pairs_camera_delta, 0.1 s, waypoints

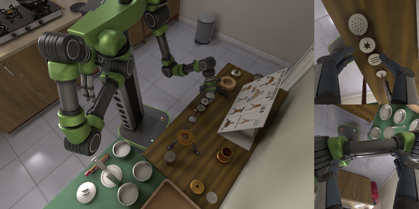R -228 -83 682, 3 55 83, -24 81 -53, 126, tips 0 -75 146, 12 74 147, -12 74 147. L 322 -55 1157, 3 56 83, 40 75 -52, 59, tips 0 39 146, 12 -37 147, -12 -37 147. Base. Camera 1901, -3 -56 -83

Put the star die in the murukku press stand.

L: position x=+1 y=+17 z=+25 rotation rx=+0.5 ry=+0.6 rz=+0.3 grip=+1 thumb thumb_x=+0 thumb_y=+0 thumb_z=+0 index index_x=+0 index_y=+0 index_z=+0 middle middle_x=+0 middle_y=+0 middle_z=+0 | base forward=+0 left=+0 turn_left=+0.0
